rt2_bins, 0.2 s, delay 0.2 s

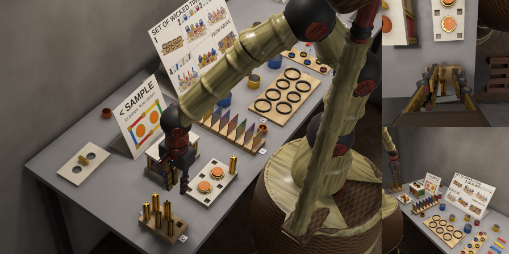R 313 309 152, 0 -2 -100, -100 -9 0, 28. Base. Camera -300 985 1398, 44 -52 -74, -75 -66 2

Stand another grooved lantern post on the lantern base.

0 129 130 112 128 128 128 201 128 128 128
